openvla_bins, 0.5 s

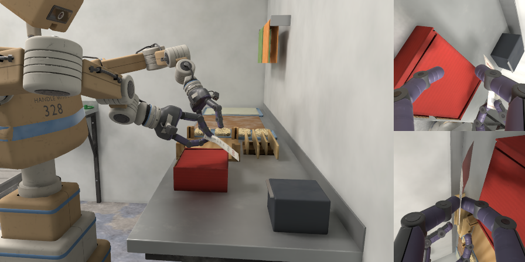R 26 12 894, 88 30 37, -40 89 22, 0, tips 0 -6 146, 0 7 146. L 58 -6 1028, 42 83 -36, 47 -54 -70, 38, tips 0 28 146, 0 -27 146. Base. Camera 343, 0 -98 -21

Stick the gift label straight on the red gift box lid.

101 121 171 128 128 128 0 128 128 128 128 128 128 128 128 129 128 128 128 77 128 128 128 128 128 128 128 128 128
